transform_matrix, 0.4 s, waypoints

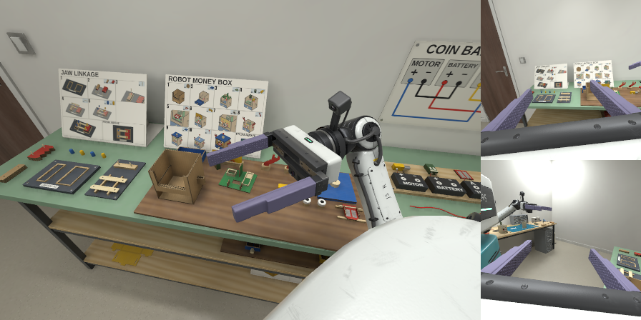R 335 -183 317, 29 95 -9, 95 -30 -11, 128. L 377 341 378, 78 -63 -7, -63 -78 4, 128. Base. Head -39 40. Camera 136 -53 558, 60 -48 -64, -63 -78 0
right matrix: 0.129 0.949 0.288 0.335 0.051 -0.296 0.954 -0.183 0.990 -0.109 -0.087 0.317; gripper: 0.128
left matrix: 0.080 -0.625 0.776 0.377 -0.012 -0.779 -0.627 0.341 0.997 0.041 -0.070 0.378; gripper: 0.128
base: 0.000 0.000 0.000
head: -0.676 0.700

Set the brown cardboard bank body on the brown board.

right matrix: 0.522 0.847 0.104 0.372 0.131 -0.199 0.971 -0.115 0.843 -0.493 -0.215 0.298
left matrix: 0.081 -0.626 0.776 0.377 -0.012 -0.779 -0.627 0.341 0.997 0.041 -0.070 0.377
